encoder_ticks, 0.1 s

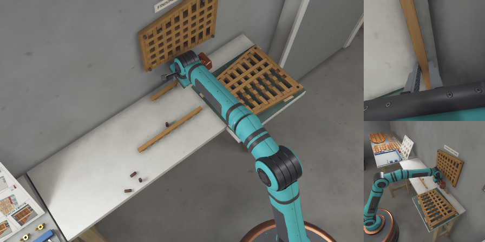R joints 13 25 76 2 61 83, 950 -192 23, 31 -3 -95, 94 -11 31, 19. Camera 268 433 1419, 33 -32 -89, -70 -71 -1
2193,2330,2916,2075,2740,2990,19

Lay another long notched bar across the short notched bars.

2193,2330,2916,2075,2739,2990,0
